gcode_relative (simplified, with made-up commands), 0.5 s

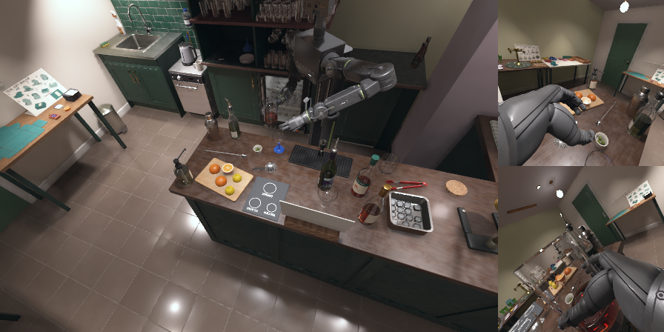R 403 42 149, 55 82 -16, 83 -56 2, 81, tips 12 -11 103, 17 89 103, 3 89 106, -11 88 103, -24 85 87. L 469 319 280, 28 -72 -63, -94 -33 -4, 36, tips 12 -15 105, 20 -63 105, 5 -64 106, -8 -34 55, -18 -33 50. Base. Camera 970 1122 1141, -19 -59 -79, -90 43 -10

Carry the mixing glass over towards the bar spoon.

T1 G91 G1 X0.0 Y-0.2 Z0.0 A0.0 B0.0 C0.0 S71.9
T2 G91 G1 X0.1 Y-0.6 Z0.2 A0.0 B0.0 C0.0 S35.6
M100 (base) 105.4 -92.1 -6.0
